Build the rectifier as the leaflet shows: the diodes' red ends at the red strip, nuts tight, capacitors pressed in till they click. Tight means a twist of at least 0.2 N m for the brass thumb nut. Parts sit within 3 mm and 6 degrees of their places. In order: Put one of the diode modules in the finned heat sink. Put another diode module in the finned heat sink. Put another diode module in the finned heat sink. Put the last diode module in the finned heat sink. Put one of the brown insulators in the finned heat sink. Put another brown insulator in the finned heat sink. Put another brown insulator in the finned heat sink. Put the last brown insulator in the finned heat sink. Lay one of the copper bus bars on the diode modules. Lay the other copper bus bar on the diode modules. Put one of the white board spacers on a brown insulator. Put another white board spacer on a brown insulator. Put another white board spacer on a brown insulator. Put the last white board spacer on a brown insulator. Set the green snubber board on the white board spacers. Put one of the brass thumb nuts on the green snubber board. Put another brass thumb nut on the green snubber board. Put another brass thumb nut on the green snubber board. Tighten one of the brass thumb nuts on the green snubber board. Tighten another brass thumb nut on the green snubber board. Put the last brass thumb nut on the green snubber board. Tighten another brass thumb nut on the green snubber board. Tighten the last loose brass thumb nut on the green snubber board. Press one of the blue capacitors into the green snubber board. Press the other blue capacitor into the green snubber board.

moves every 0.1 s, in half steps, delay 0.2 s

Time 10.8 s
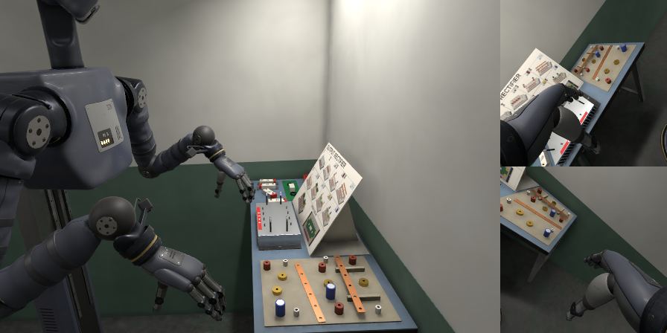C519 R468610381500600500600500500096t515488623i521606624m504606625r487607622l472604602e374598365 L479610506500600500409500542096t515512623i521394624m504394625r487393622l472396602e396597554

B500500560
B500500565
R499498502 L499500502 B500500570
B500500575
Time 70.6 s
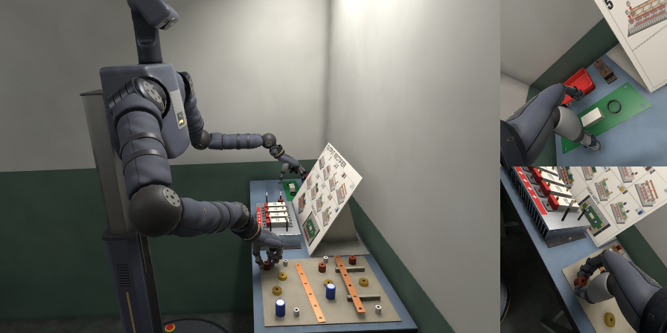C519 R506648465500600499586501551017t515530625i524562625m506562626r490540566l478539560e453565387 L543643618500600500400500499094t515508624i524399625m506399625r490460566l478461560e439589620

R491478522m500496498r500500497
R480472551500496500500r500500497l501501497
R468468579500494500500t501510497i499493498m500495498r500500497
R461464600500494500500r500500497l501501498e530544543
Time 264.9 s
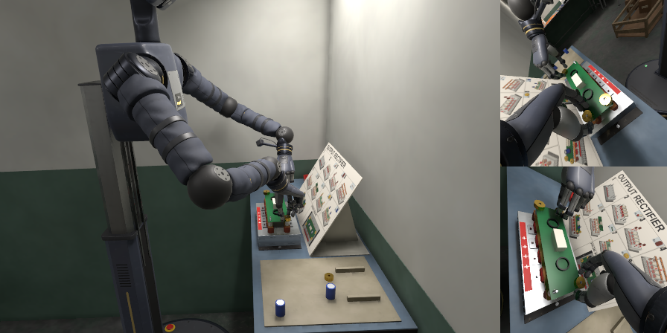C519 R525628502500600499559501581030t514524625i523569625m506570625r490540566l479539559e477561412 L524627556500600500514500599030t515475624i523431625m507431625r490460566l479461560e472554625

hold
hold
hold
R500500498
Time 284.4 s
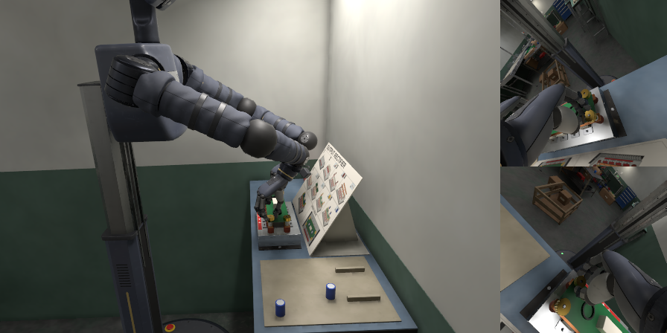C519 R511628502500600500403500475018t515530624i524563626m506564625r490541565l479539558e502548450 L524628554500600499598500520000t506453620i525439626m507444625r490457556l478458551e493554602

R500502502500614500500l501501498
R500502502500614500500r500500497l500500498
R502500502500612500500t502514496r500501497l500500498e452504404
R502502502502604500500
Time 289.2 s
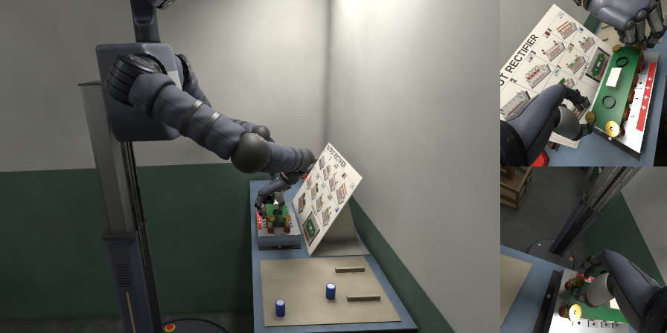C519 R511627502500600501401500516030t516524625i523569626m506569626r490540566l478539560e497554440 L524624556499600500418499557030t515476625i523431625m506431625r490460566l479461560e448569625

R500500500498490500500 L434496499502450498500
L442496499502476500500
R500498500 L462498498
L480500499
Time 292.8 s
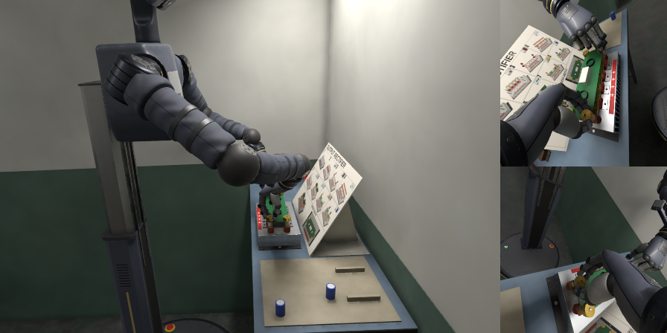C519 R511628502500600499437501578017t515530624i524563625m506563625r490540559l479540553e489557423 L510628556501600501448499585017t515469624i524438625m506437625r490460559l479460554e445562632

R500500502502592500500t501512497r499501499l500501499e428542461 L502502502500588500500r499499499l500499498
R500500502502588500500t502513496i499494498m500494498 L500502500498582500500
R500500502500586500500t502515496r500501499e432548489 L500500500500582502500
R500502504500588500500m500493498r500501499 L500500500500586502500t500486496m500507497r500498499
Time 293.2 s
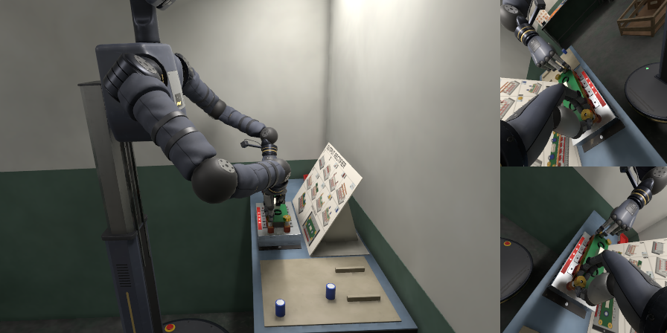C519 R511628502500600500513500599017t514530624i524563625m506563625r490542557l478542551e473563409 L511628556501600500521500598017t516468624i524436625m506436625r490459557l478458551e463558628

R500502504500592498500 L502502500500588502500
R498500502498602498500t503516496m500494498 L500502498502596500500
R500500504498612500500 L500500498502600500500e567494441
R500502504498616500500 L502500500500586500500
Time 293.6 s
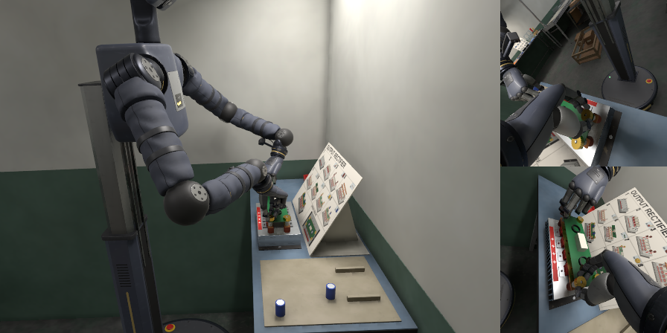C519 R511628502500600500573500568017t514530624i524562625m506562625r490542556l478542551e455578415 L511628556500600499577500564017t516469624i524437625m506436625r490457556l478458551e477560617

R500500504498616500500e444560624 L502500500500564500500
R500500504498616500500 L500500500502536500500
R500500504498612500500
R500500504498594502500e491514614
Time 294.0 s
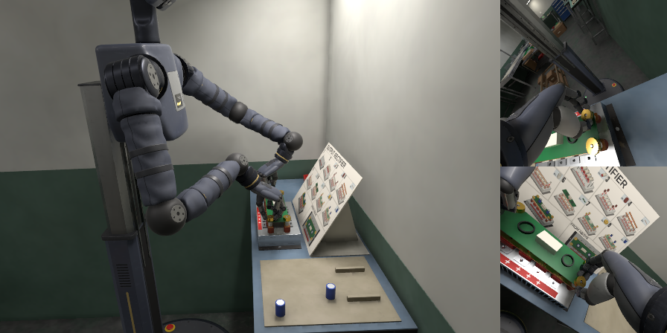C519 R511628502500600501599500488017t514530624i524562625m506562625r490542556l478542551e442592440 L511628556500600500599500511017t516469624i524437625m506437625r490457556l478458550e485558609

R500500504498568502500
R500500504498538502500
hold
Rt504515495i498494498m500493497
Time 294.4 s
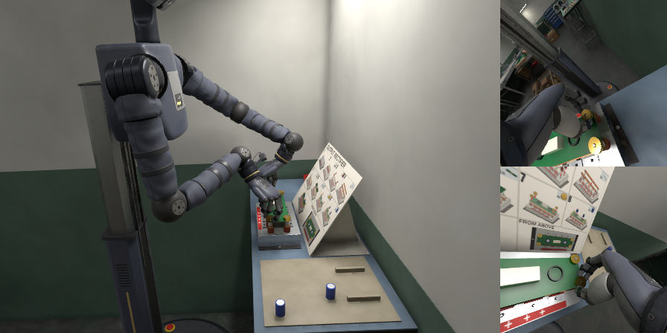C519 R511628502500600501573500432017t514531624i524562625m506563625r490542556l478542551e440593458 L511628556500600500600500509017t515469624i524437625m506437625r490457556l478458550e486558609

hold
Rt503511497i499495499m500494498 Lt500489497i499506499m500505499
R500498504500496500500t501504499i500498499m500498499 L500500502500496500500t500496499i499502499m500502499
R500498504500484500500t499499500i501500500m500501500 L498500502498484500500t500501500i500499500m500499500
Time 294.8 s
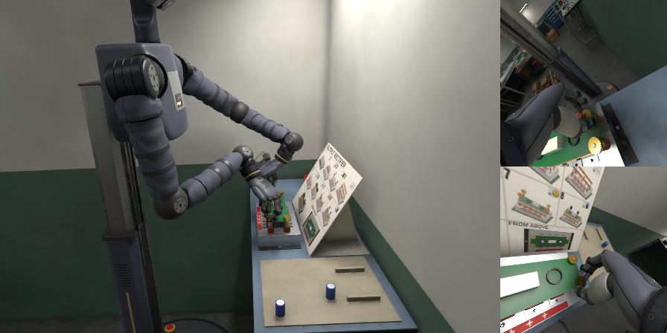C519 R511628502500600500571500430017t515531624i524563625m506563625r490542556l478542551e441593459 L511628556500600500600500509017t515469624i524437625m506437625r490457556l478458550e486558609

R500498502500448500500t500498500i500502500m500502500 L498500502498446500500t500502500i500498500m500498500
R500496502500410500500t500497500i500503500m500503500e513492394 L498496502500408500500t500503500i500497500m500497500
R500496502500394500500t500496500i500505500m500504500 L498496502500392500500t501503500i500496500m500496500
R498500498500390502500t500496500i500503500m500504500r500500503l501498502 L500498500500388500500i500497500
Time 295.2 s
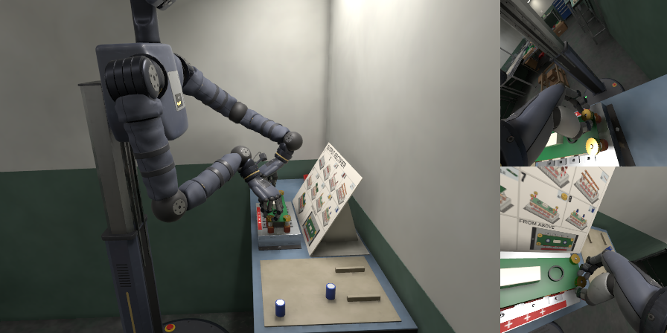C519 R511628502500600500588500453021t514528624i525564625m506566626r490542556l478542551e442593446 L511628556500600500593500538022t515472624i524435625m506435625r490457556l478458550e479559615

R498500496500390502500i499502500r500499504l500499502e546448376 L500500498500386500500m500499500e423488565
R498500498502392500500t501499500r500498507l500498505 L500500498498386498500t500501500r500502504l500501503
R500502498502396500500i499501500r500500504l500500504 L500498500498390498500t500501500r500501503
R500502498502398502500r500500503l501500502 L498498498498396498500t500501500i500499500m500499500r500502507l501502506e418506532
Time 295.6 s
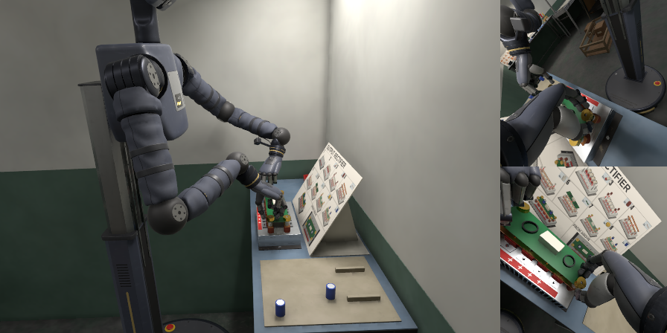C519 R511627502500600499597500524029t514525624i524568625m506570626r490542559l478540553e448586426 L511627556500600501542499591027t515474624i524432625m506431625r490457556l478458550e467559626

R500500498502402502500r500500502l501500502 L498498496498402498500t500501500r500500504l500501503e402542504
R500498496502408502500r500500502l500500502 L498498496498404498500r500500504e391568475
R502498496502412502500r500500502 L500500498500404498500i499500500r500500502l500500502e396572455
R504500496502412502500l500500502 L500500498500406498500r500500502
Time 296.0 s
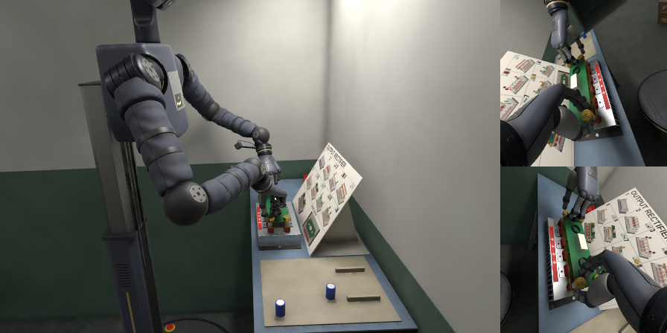C519 R511628502501600499545501589030t515524624i523569625m506570626r490541564l479540557e468567409 L510627556500600500456500590029t515475624i524431625m506431625r490459562l478460556e443565630

R504500498500412502500r500499501 L500500498500406498500
R502500500500404502500 L500500500502400498500r500501501l501500502
R502498502500394502500l501499500 L500500502502394500500r500501501
R502498502500392502500 L500500502502406500500
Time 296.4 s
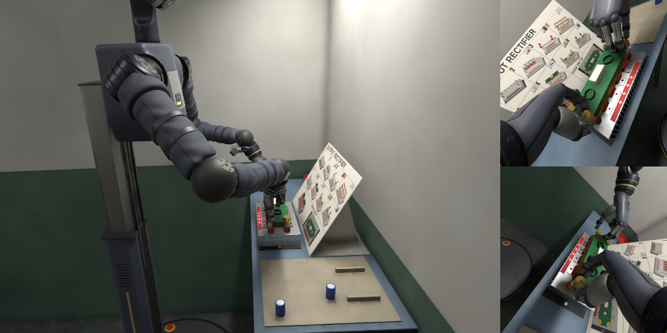C519 R511628501501600499479501598030t515524624i523569625m506570626r490541566l478540559e482558415 L510627555500600499408500539029t515475624i523431625m506431625r490459565l478460558e424581612

R500500502500390502500 L500500500504426500500r500500501l500501501
R500500500500390502500e554480595 L500500498504458500500
R502498502498392502500 L500500500502486500500
R502498502498410502500
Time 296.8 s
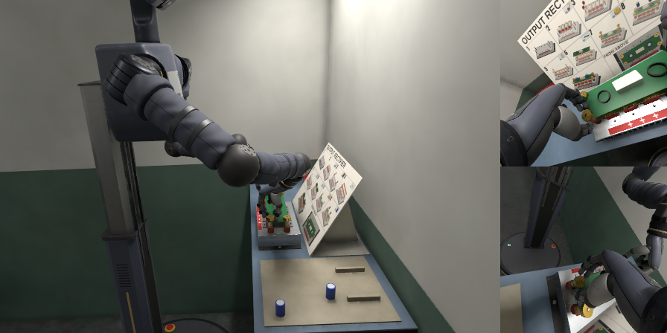C519 R511628502501600500419501559030t515524624i523569625m506570626r490540566l479539559e491557428 L510627556500600500402500481029t515475624i523431625m506431625r490460566l479461559e416590591

R498498502498432502500
R498498500498460500500
hold
hold
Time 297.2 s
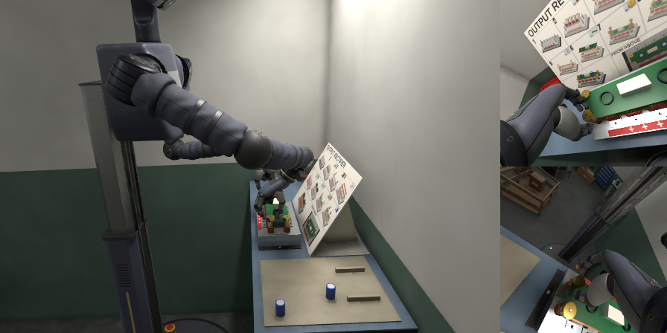C519 R512627502500600501400500496030t515524624i523569625m506570626r490540566l479539559e498553444 L510627556500600500403500475029t515475624i523431625m506431625r490460566l478461560e416590588

L500500498
hold
hold
hold
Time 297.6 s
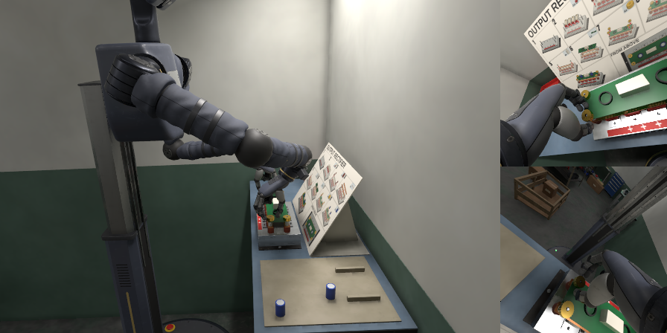C519 R512627502500600500401500490030t515524624i523569625m506570626r490540566l479539559e499553446 L510627555500600501403500475029t515475624i523431625m506431625r490460566l478461560e416590588

R498498498
hold
hold
hold
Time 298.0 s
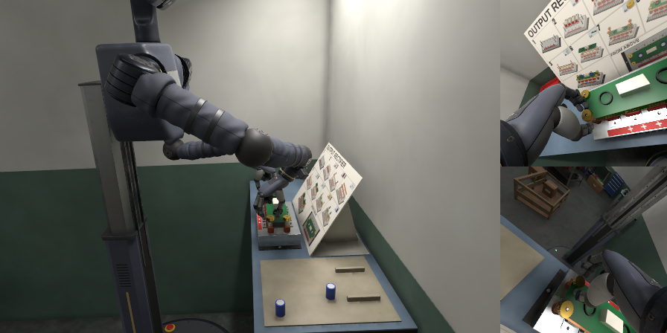C519 R511627502500600500401500490030t515524624i523569625m506570626r490540566l479539559e499553446 L510627556500600501403500475029t515475624i523431625m506431625r490460566l479461560e416590588

R500504500500496500500t500503500i500498500m500496499 L500502502500496500500t500497500i500503500m500503500
R500506500500492500500t500505500i500497500m500494499 L500506502500492500500t500496500i500505500m500504500
R498504500500490500500i500497500m500495500 L500504500500490500500t500496500m500504500
R498500500500490500500t500504500i500497500m500496500 L500502500500490500500t500496500i500505500m500504500
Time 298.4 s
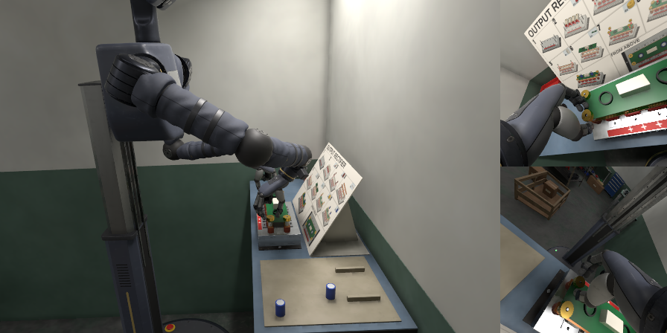C519 R511627502500600500401500489029t515525624i523569625m506569625r490540566l479539559e499553446 L510627556500600501404500473028t515475624i523432625m506431625r490460566l478461560e416591587

R500500500500490500500t500504500i500497500m500496500 L500500500500490500500t500501500i500505500m500504500
R500500500500490500500t500499500i500497500m501500500 L500500500500492500500i501500500m500504500e506502500
R500500500500490500500t500501499i500501500m500499499 L500500500500492500500t500499500i500502500m501500500e506502502
R500500500500500500500t500507498i500498500m500497499r500500499 L498500500500498500500t501492499i499504499m500502499r500500499l500500499e502500504
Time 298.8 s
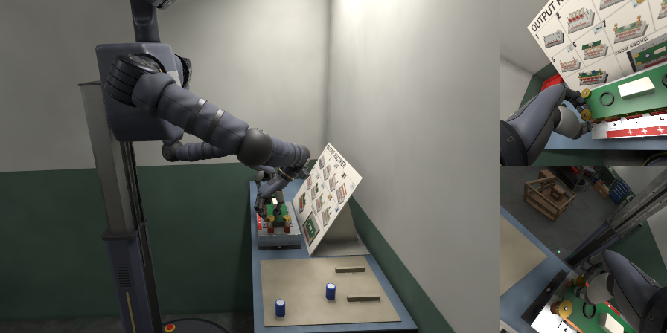C519 R511628502500600500402500481020t515529625i523565625m506564625r490540566l479539559e499553447 L510628556500600500406500466021t515472624i524436626m506436625r490460566l479461560e415591584

R500500498500544500500t501514497i499496499m499494498r500500497l500500498e495502472 L500500498500538500500t501487497i499507498m500504498r500500497l501500497e505486560
R500500498500590500500t501516496i499493498m499492498l501500497 L500500498500584500500t501486496i499508497m499506497
R500500498500610500500r500500497 L500500498500602500500t501486496i499508497r500500497l501499497
R498500498500614500500t503515495i499492498m500493497r500500497l501501497 L500498498498606500500t501486496i498509498m500506498r500500497l501499497
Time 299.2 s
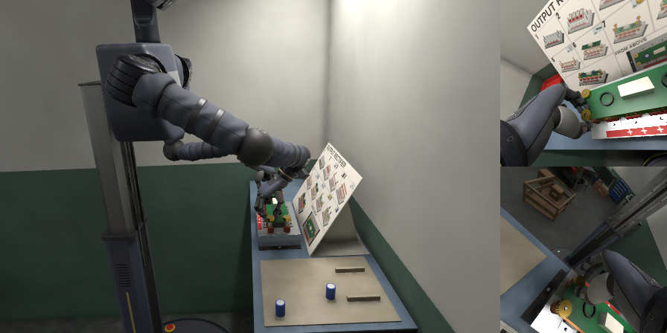C519 R511628502500600500400500500018t514531624i523565625m506563625r490540564l479539558e498554441 L510628556500600501401500484018t515471624i524437626m506437625r490460564l479461558e418588598

R498500498500614500500e450514402 L500498498498606500500i498509498r500500497
R498502498502614500500i499493498r500500497l500500498 L498498498498606500500r500500497l500500498
R498500498502610500500r500501497l500500498 L498498500498600502500t502485496i499508497r500500497l500500498
R496500500502604500500 L500498502498592502500
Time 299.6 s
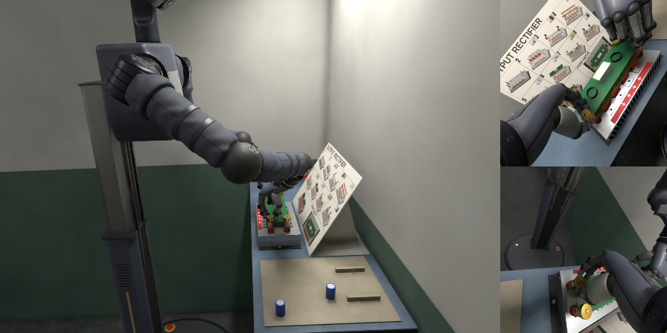C519 R511628502500600499427501569017t514531624i524564625m506562625r490540561l479540555e490557426 L511628556500600501414500552018t515470624i523438626m506438625r490460561l479460555e430575621

R496500502502596500500e432532451 L500498502498588500500r500499497l500499498e577456517
R496500502502590498500t504515496r500501498l500501498e425544469 L500498502498584500500e574470501
R496500502500590498500 L500498502498582502500
R496500504500592500500 L500500502498584502500
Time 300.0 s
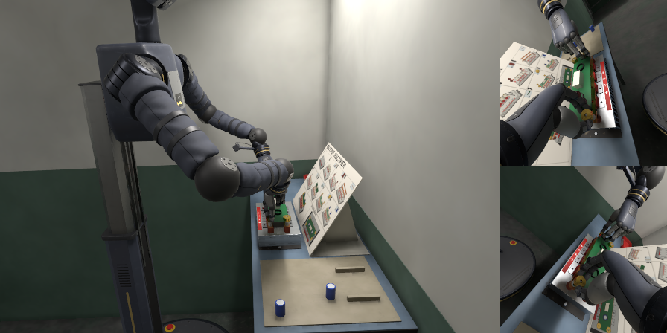C519 R511628501499600499506501600017t514531624i524564625m506562625r490541558l479540553e473564410 L511628556501600501478499597018t515470624i524437626m506438625r490459557l479460552e454559632

R496500504500594500500m500494498r499501499l500501499 L500500502500588500500t500487496i499510497r499499499l500499499
R496500504500602498500 L498498502500594500500
R496500504500610498500 L498498502500600500500t500488496r500498499
R498500506500614498500 L500500502500604502500t501492497i499507498m500504498
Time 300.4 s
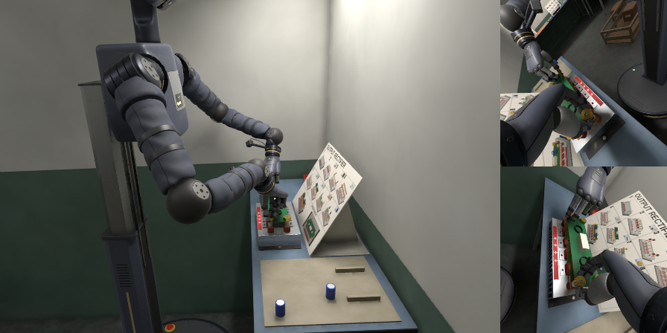C519 R511628501499600499562501579017t514531624i524564625m506562625r490542556l478541551e461573411 L511628556501600500533500594017t515469624i524436626m506437625r490459557l478459552e463560626

R498500506498616498500 L500498502502604502500
R498500506498616500500 L500498502502590500500
R500500506500616500500e468534639 L500498502500572500500t502490498e542488464
R500498506498600498500 L500498502500544500500
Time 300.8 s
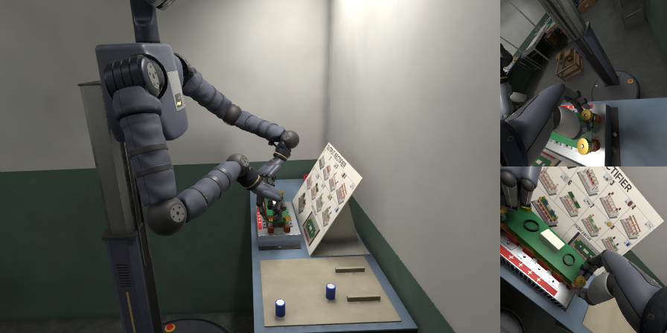C519 R511628501499600500600501495017t514531624i524564625m506562625r490542556l478542551e441591439 L511628556500600500594500535018t515471624i524437625m506438625r490457556l478458551e481561611

R498498506498578500500
R498498504498548500500t505515496i499492498r500501500 Lt501488497i499507498
R500498504498520500500 Lt501486496i499508498m500505498
Lt502485496
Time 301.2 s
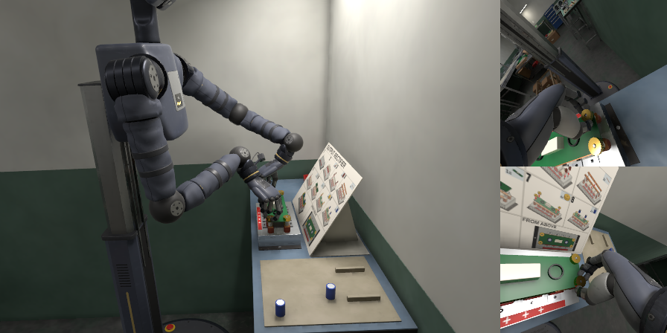C519 R511628502500600501575501433017t514532624i524564625m506563625r490542556l478542551e439593459 L511628556500600499600500509018t515471624i524437625m506438625r490457556l478458551e484560608

Li498508497m500506498
Rt504513496i498492497 Lt502487496m500505498
R500498502500496500500t502506499i499497499m500497499 L500498502500496500500t501494498i499503499m500502499
R500498502500492500500t500499500i500501500m500501500 L500498502500492500500t500501500i501500500m500499500
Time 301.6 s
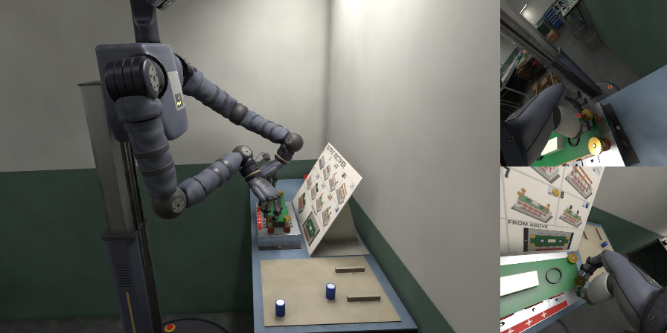C519 R511628502500600500571500430017t515531624i524564625m506562625r490543556l478542551e439593460 L511628556500600500600500509018t514470624i524437625m506438625r490457556l478458551e484560608

R500498502500462500500t500498500i500502500m500502500 L500496502500460500500t500502500i501498500m500498500
R500496502502420500500t500497500i500503500m500503500e508496402 L500494502500416500500t500503500i500497500m500497500
R500496502502398500500t500497500i500504500m500504500 L498496500500394500500t500504500i500496500m500497500
R500498500500392500500t500496500i500503500m500504500r500499502l500499501 L498498500500388498500t500503500m500498499
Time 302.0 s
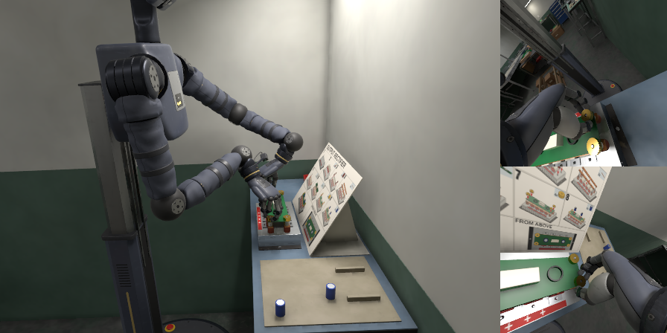C519 R511628502500600499580500440021t515529624i524566625m506564625r490543556l478542551e439594456 L511628556500600500597500523021t514472624i525436626m506435625r490457556l478458551e483560610

R500500498500392500500i500501500r500500504l500498505e542456372 L500498500498386498500i500498500
R498500498502392500500r500499505l500499504 L500500500498386500500t501501500i500498500m500499500r500502504l500501503
R500500498502394500500r500499503l501498504 L500500500498388500500m500499501r500501504
R500498498502396502500r500497504l501499504 L500498498498390498500i499499500r500501503e416496540
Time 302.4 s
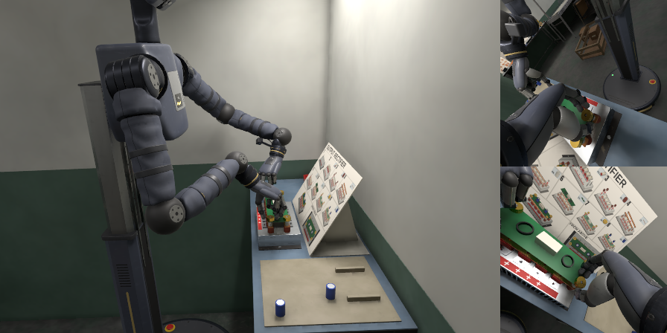C519 R511628502500600499599500517029t515525624i524570625m506569626r490542558l478540552e446588429 L511627556500600501549499587028t514475624i525432626m506432624r490457556l478458551e467561624

R500498498502400502500l501499504 L498498494498394498500r500500502l500500502e401530510
R502500496502406502500r500499503l500501503 L498498494498400498500e387566475
R504500496502410502500r500500502l500500501 L498498498498404498500m500499500r500500502l501502503e388574453
R504498498502410502500l500500501 L498500500500404498500l501502503
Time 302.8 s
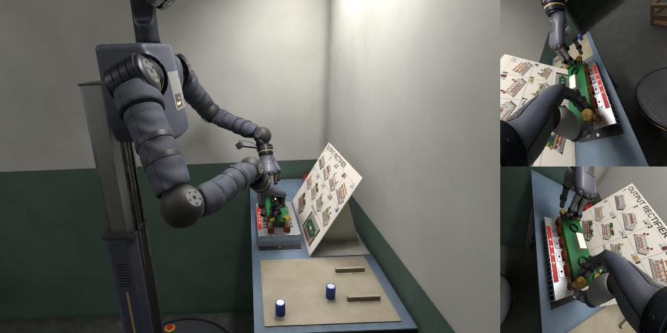C519 R510628502500600499557501582029t515525624i524569625m506570626r490540563l479539558e462572411 L511627556500600501469499595030t515476624i524431626m506431625r490458560l478459554e448562631

R504498498502410502500r500501501 L500500498502404498500r500500502l501501503
R504498500502404502500 L502498500502398498500r499500502e410580372
R502498502502396502500 L502498500500392498500l500500502
R502498502500392502500 L498500500502404500500r500500502
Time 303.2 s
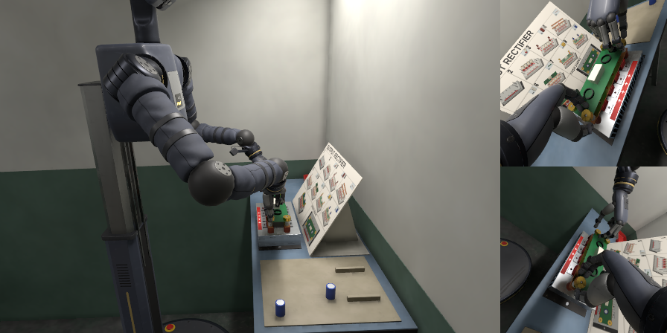C519 R511628501501600499491501600029t515525624i524569625m506570626r490540565l478539560e478560411 L510627556500600500414500551030t515476624i523431626m506430625r490458562l479461558e427578617

R502500500500390502500 L498500500502424500500l500500501e475532387
R502500500500390502500 L500500500502454498500
R502498504498394500500 Lr500501501
R500498504498408500500e536478580
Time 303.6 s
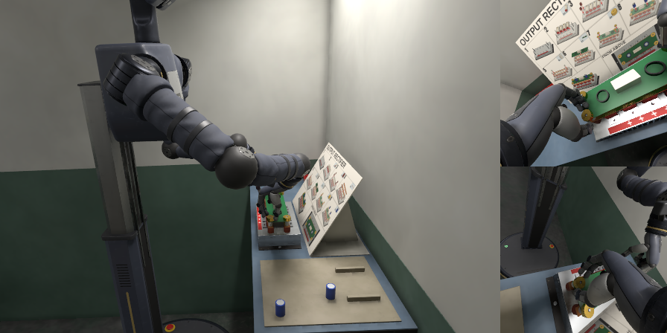C519 R511627501500600501416500554029t515525624i524569625m506570626r490541566l478539560e493557432 L510627555500600500402500479030t515476624i523431626m506430625r490458565l479461560e414591585

R500498502498428500500e531472561 Lr500501501
R500498500498458500500
hold
hold
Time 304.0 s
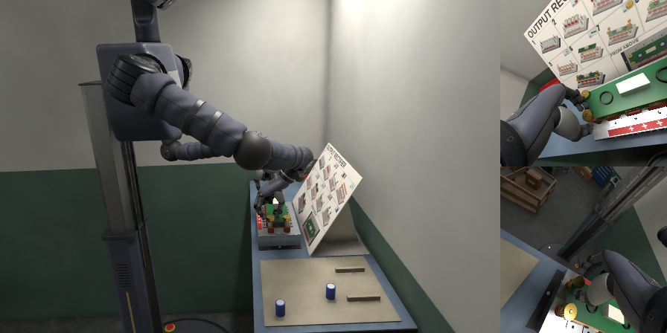C519 R511627502500600501400500495029t515525624i524569625m506570626r490541566l478539560e499552444 L510627556500600500403500476030t515476624i523431626m506430625r490460566l479461560e414591585

hold
R500502500498496500500t500503500i500498500m500497500 L500502500500496500500t500498500i500503500m500503500
R500504500498492500500t500505500i500495500m500494500 L500506500500492502500t500496500i500505500m500505500e504502494
R500504500500490500500 L500504500500490502500i500505500m500505500e508502500
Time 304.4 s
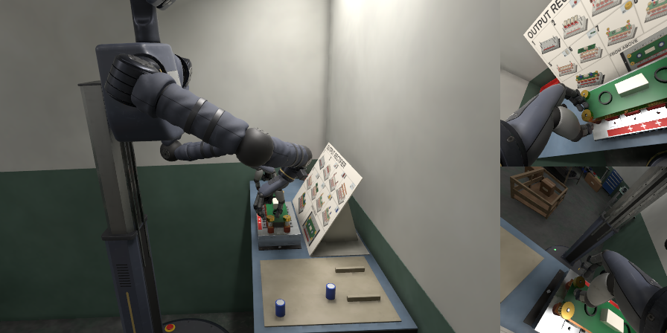C519 R511627502500600500400500492029t515525624i524569625m506570626r490541566l478539560e499552445 L510627555500600501403501476030t515476624i523431626m506430625r490460566l479461560e414591584

R500502500500490500500t500505500i500495500m500494500 L502500500500490500500t500496500i500506500m500505500
R500500500500492500500t500499500i500495500m500497500 L502500500500490500500t500497500i500506500m500505500e506502504
R500500500500492500500t500502499i500499500m500498499 L500500500500490500500t500499501i500501500m500501500e510500510
R500500500500490500500t501508498i499497499m500496498r500500499l501500498 L498500500500492500500t501495499i500502499m500503499l500500499e508500508
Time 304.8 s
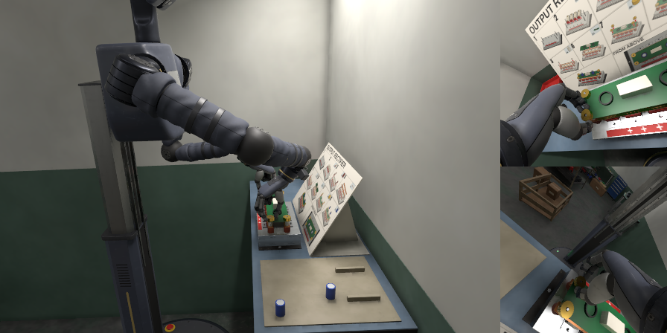C519 R511628502500600500401500484020t515529625i524564626m506564626r490541566l478539560e500552447 L511628555500600500405500468021t515472624i524437626m506436626r490460566l479461560e416591584

R500500500500498500500t501515496i499495498m500494497r500500497 L498502500500500500500t501489497i499505498m500505497r500500497l501500498e507498516
R500500500500542500500t501516496i499493498m500492497l501500497 L500502500500540500500t502485495i499508497m499509496l501500497e511484571
R498500500500590500500i499492498m500491497r500500497 L500500500500582500500r500500497
R498500500500610500500t502513496i498493498m500492497r500500497l501500497e468518410 L500498500500600500500t501485496i499508498m499509497r500500497l501500497
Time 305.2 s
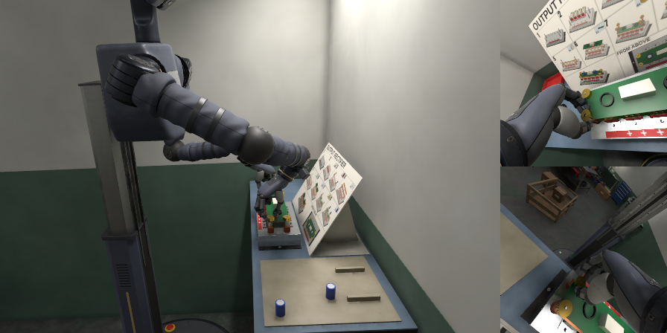C519 R511628502500600500401500485018t515531624i524564625m506563625r490540564l479539558e499553445 L511628555500600500405500469018t515470624i524438625m507436625r490460564l479461558e418590591

R498500500500612500500t502515495i498493498 L500498500498606500500m500508497r500500497
R498500500502614500500r500500497l500500498 L500498500498608500500t500485496r500500497l500500498
R498500500502614500500l500500498e444510405 L500498500498606500500r500500497l500500498
R498500500502608500500r500501497l500501498 L500498502498598500500
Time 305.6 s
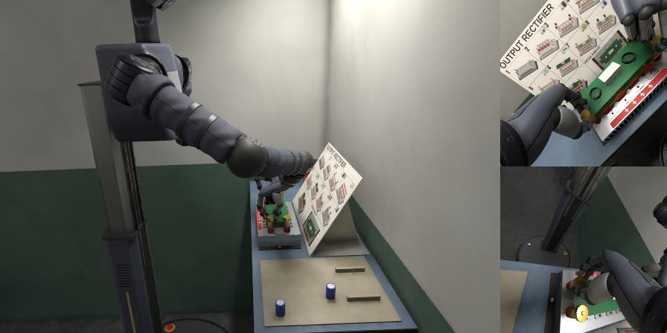C519 R511628502500600499422501562017t514530624i524563625m506562625r490540561l479539555e490557425 L510628555500600501410500544017t516470624i524439625m506438625r490460561l479461555e431574622

R498502500502602498500 L500498502498592500500r500499498l500499498e596422548
R498500502502596498500e430534453 L502498504498588502500e593438524
R498500502502590500500r499501498l500501499e423550471 L502498506498584502500e576464501
R498500502500588500500 L502498504498582500500t500485495r499499499l500499499
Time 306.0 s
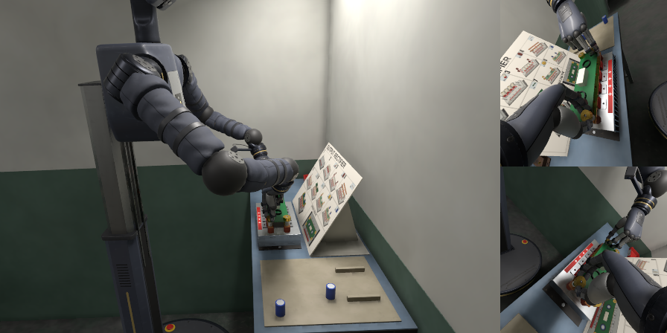C519 R511628502500600499482501598017t514530624i524563625m506562625r490541558l479540553e482557413 L510628556501600501455499589017t516470624i524439625m506438625r491460558l479461553e447561632

R498500502500590500500 L502500502498586500500
R498502502500594498500t503516496r500502499l500501499 L502498502498588500500
R498502504498600498500 L502498502500594500500t499486496i498509497m500509497r500499499l500499499
R498500502498608500500 L502500500500602500500e577504443
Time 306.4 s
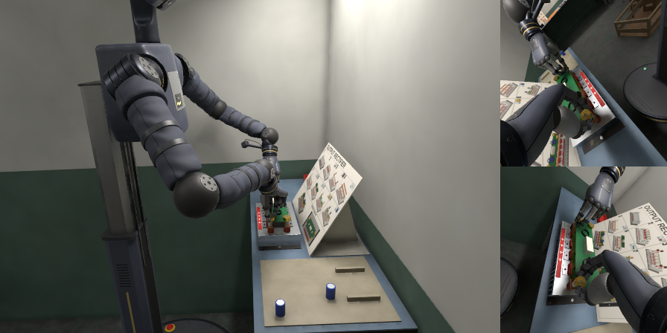C519 R511628502499600500548501588017t514530624i524563625m506562625r490542556l478541552e466568409 L510628556501600500517500598017t516469624i524438626m506437625r490459557l478459552e462558630

R498500502500614500500 L502498500500606502500
R498500502498616498500 L502498500502606502500
R498500504498616498500 L502498498502592500500
R500500504498614500500e468534639 L502498498500570500500
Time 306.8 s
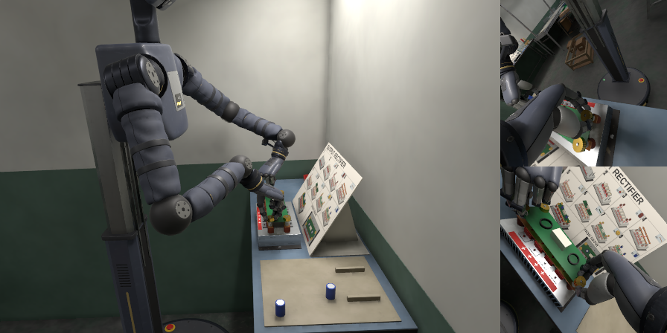C519 R511628502499600501596501526017t514531624i524563625m506563625r490543556l478542551e449585424 L510628556500600499580500560017t515470624i524439625m506437626r490458556l478458551e477559618

R498500502498598500500 L502498498500542500500
R498498502498576500500 L502498498500518500500
R498498502498548500500
hold
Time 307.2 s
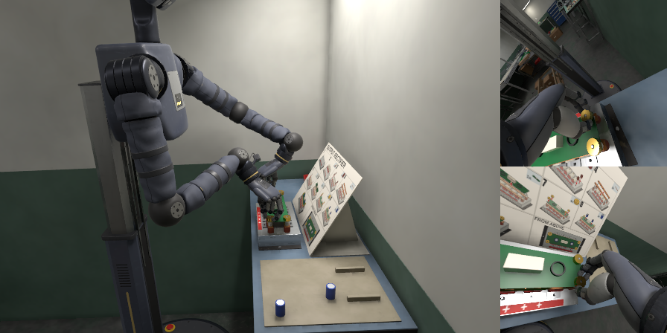C519 R511628502500600501581500441017t514531624i524563625m506563625r490543556l478542551e440593456 L511628556500600499600500510017t515470624i524439625m506437626r490458556l478458551e485559609

Rt503514496
Rt503512496m500493497
Rt502509497i499494498m500494498 Lt500487496i499507498m500508497r500499500
R498500502500498502500t501504499i500497499m500497499 L500498498500496500500t500494498i499503499m500504498
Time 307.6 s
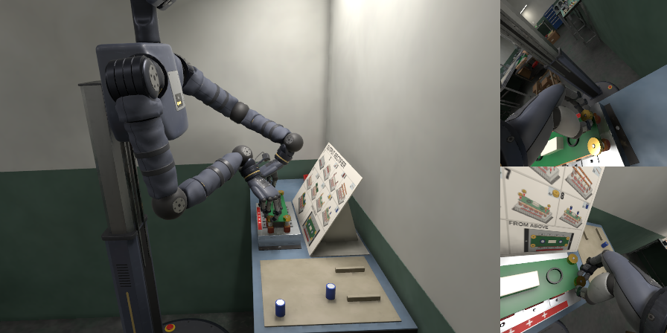C519 R511628502500600500572500430017t515531624i524564626m506563626r490543556l478542551e440593459 L511628556500600499600500509017t515470624i524439625m506437626r490458556l478458551e485559609

R500498502500492502500t499500500i500501500m500501500 L500498498500492500500t500501500i500499500m500499500r500501500
R500496502500462500500t499498500i500502500m500502500e506500452 L500496500500460500500t500502500i500498500m500498500r500501500
R500496500502422500500t500497500i499503500m500503500 L500494500500418500500t500503500i500497500m500498500
R500496500502398500500t500496500i500503500m500503500 L498496502500394500500t500504500i500497500m500497500e439500565
